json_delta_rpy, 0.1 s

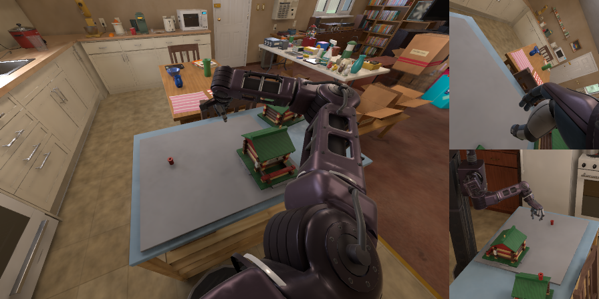R 497 -394 1029, -8 -25 -97, 94 -33 1, 33, tips 13 17 105, 20 62 105, 6 63 105, -8 34 55, -18 33 50. Base. Head -42 45. Camera 110 -59 1361, 52 -47 -71, -67 -75 0

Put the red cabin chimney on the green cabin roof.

{"arm": {"position": {"x": 15.0, "y": 17.4, "z": -0.2}, "rotation": {"roll": 1.1, "pitch": -0.3, "yaw": -0.1}, "grip": 0.40}}
